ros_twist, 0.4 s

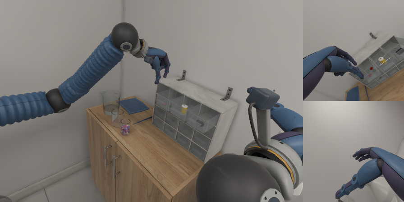R 743 -354 522, 87 46 17, 46 -89 7, 116, tips 15 -27 139, 23 111 142, 6 111 142, -11 111 137. L 841 81 395, 37 0 -93, -93 0 -37, 17, tips 16 -18 144, 15 -67 143, 6 -33 80, -9 -32 70. Camera 354 -378 634, 62 63 -47, 75 -66 10

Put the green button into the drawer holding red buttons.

right_twist: {linear: {x: 0.001, y: 0.000, z: -0.001}, angular: {x: 0.00, y: 0.00, z: 0.00}}
right_gripper: {position: 0.116}
right_thumb: {thumb_x: 0.000, thumb_y: 0.000, thumb_z: 0.000}
right_index: {index_x: 0.000, index_y: 0.000, index_z: 0.000}
right_middle: {middle_x: 0.000, middle_y: 0.000, middle_z: 0.000}
right_ring: {ring_x: 0.000, ring_y: 0.000, ring_z: 0.000}
left_twist: {linear: {x: -0.048, y: 0.000, z: 0.023}, angular: {x: 0.01, y: -0.11, z: 0.00}}
left_gripper: {position: 0.043}
left_thumb: {thumb_x: 0.000, thumb_y: 0.034, thumb_z: -0.005}
left_index: {index_x: 0.000, index_y: -0.036, index_z: 0.000}
left_middle: {middle_x: 0.000, middle_y: 0.000, middle_z: 0.000}
left_ring: {ring_x: 0.000, ring_y: 0.000, ring_z: 0.000}
